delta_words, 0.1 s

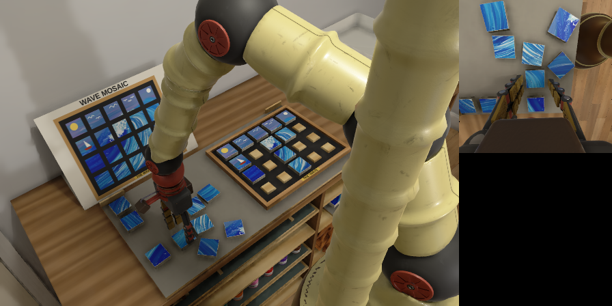R -171 872 599, 0 100 1, 63 1 -77, 59. Base. Camera 940, -3 70 71, 100 5 0

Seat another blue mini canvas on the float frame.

R right 0 tipaway 0 B500500500
